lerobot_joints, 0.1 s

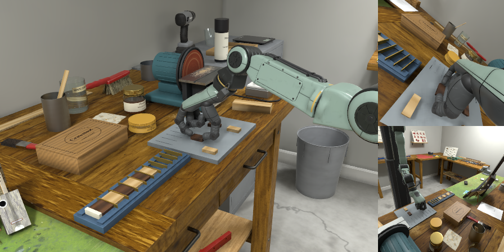R joints 17 13 89 13 -67 -22, 649 -112 17, 0 0 -100, 100 6 0, 17, tips 23 30 129, 23 82 130, 8 52 82, -13 49 73. Torso joints 770. Base. Camera 151 649 463, 52 -75 -41, -83 -56 -2
{"j1.pos": 17.2, "j2.pos": 12.8, "j3.pos": 88.8, "j4.pos": 13.3, "j5.pos": -67.0, "j6.pos": -22.0, "grip.pos": 15, "thumb_x.pos": 22.5, "thumb_y.pos": 30.2, "thumb_z.pos": 128.8, "index_x.pos": 22.8, "index_y.pos": 81.7, "index_z.pos": 130.1, "middle_x.pos": 8.2, "middle_y.pos": 51.5, "middle_z.pos": 81.7, "ring_x.pos": -13.3, "ring_y.pos": 48.8, "ring_z.pos": 72.6, "t1.pos": 770.4, "forward.pos": 0.0, "left.pos": 0.0, "turn_left.pos": 0.0}

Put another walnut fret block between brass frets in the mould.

{"j1.pos": 17.1, "j2.pos": 12.8, "j3.pos": 90.6, "j4.pos": 13.0, "j5.pos": -68.7, "j6.pos": -21.4, "grip.pos": 2, "thumb_x.pos": 23.2, "thumb_y.pos": 38.5, "thumb_z.pos": 125.7, "index_x.pos": 23.8, "index_y.pos": 72.8, "index_z.pos": 126.9, "middle_x.pos": 8.2, "middle_y.pos": 51.6, "middle_z.pos": 78.9, "ring_x.pos": -13.3, "ring_y.pos": 49.8, "ring_z.pos": 70.6, "t1.pos": 770.4, "forward.pos": 0.0, "left.pos": 0.0, "turn_left.pos": 0.0}
